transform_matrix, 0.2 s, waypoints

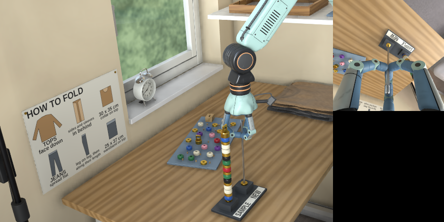R 296 331 198, 0 0 -100, -5 100 0, 1, tips 0 -10 130, 8 4 131, -6 4 131. Base. Camera -259 1373 817, 57 -72 -40, -80 -59 -10
matrix: -0.999 -0.047 0.005 0.296 -0.047 0.999 0.000 0.331 -0.005 0.000 -1.000 0.198; gripper: 0.001; thumb: 0.000 -0.010 0.130; index: 0.008 0.004 0.131; middle: -0.006 0.004 0.131
base: 0.000 0.000 0.000

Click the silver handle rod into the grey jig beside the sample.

matrix: -0.998 -0.058 -0.004 0.296 -0.058 0.998 0.001 0.331 0.004 0.001 -1.000 0.200; gripper: 0.000; thumb: 0.000 -0.002 0.126; index: -0.005 -0.003 0.122; middle: 0.005 -0.002 0.123
